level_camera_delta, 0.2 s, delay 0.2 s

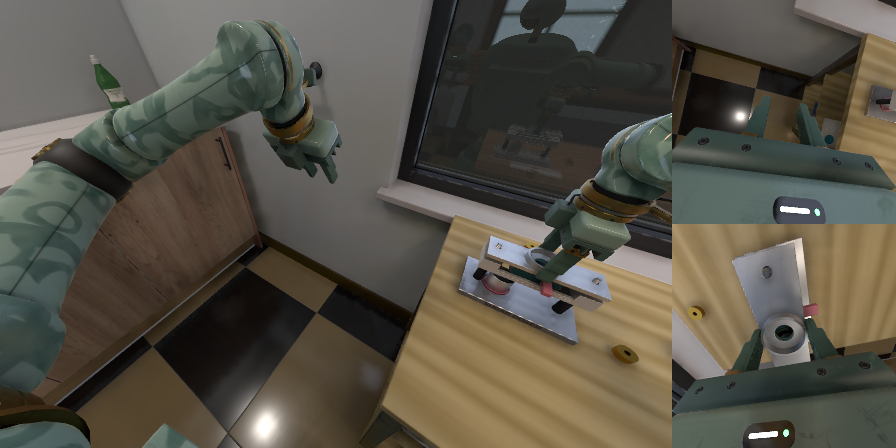R 377 319 255, -4 100 0, -55 -2 -84, 57. L -27 216 390, 27 86 43, 86 -1 -51, 37. Base. Camera 437, 0 67 75, 100 0 0

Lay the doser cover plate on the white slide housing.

R501503500500500499490 L500500500 B500500500
